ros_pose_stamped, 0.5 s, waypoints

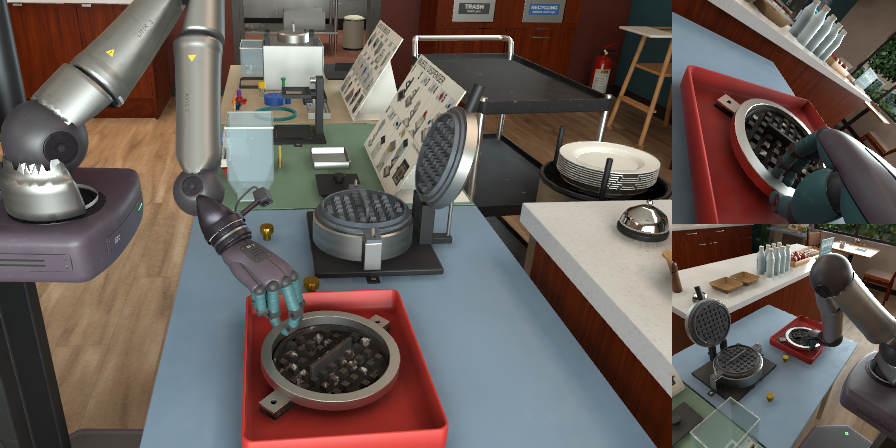R 409 -90 38, 17 -14 -98, 76 -62 22, 11, tips 15 34 124, 24 60 126, 6 60 125, -9 41 58, -21 40 53. Base. Camera 468 -865 581, 2 90 -44, 100 -1 2
pose: {position: {x: 0.4090, y: -0.0898, z: 0.0375}, orientation: {x: 0.898, y: 0.426, z: 0.045, w: 0.101}}
gripper: {position: 0.0110}
thumb: {thumb_x: 0.0147, thumb_y: 0.0339, thumb_z: 0.1240}
index: {index_x: 0.0240, index_y: 0.0597, index_z: 0.1256}
middle: {middle_x: 0.0060, middle_y: 0.0601, middle_z: 0.1249}
ring: {ring_x: -0.0094, ring_y: 0.0408, ring_z: 0.0576}
little: {little_x: -0.0211, little_y: 0.0401, little_z: 0.0526}
base: {forward: 0.0000, left: 0.0000, turn_left: 0.000}

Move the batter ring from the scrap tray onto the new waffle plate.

pose: {position: {x: 0.4167, y: -0.0968, z: 0.0506}, orientation: {x: 0.900, y: 0.428, z: 0.029, w: 0.071}}
gripper: {position: 0.0000}
thumb: {thumb_x: 0.0153, thumb_y: 0.0408, thumb_z: 0.1220}
index: {index_x: 0.0235, index_y: 0.0556, index_z: 0.1241}
middle: {middle_x: 0.0064, middle_y: 0.0570, middle_z: 0.1236}
ring: {ring_x: -0.0104, ring_y: 0.0417, ring_z: 0.0568}
little: {little_x: -0.0211, little_y: 0.0411, little_z: 0.0517}
base: {forward: 0.0001, left: 0.0000, turn_left: 0.000}
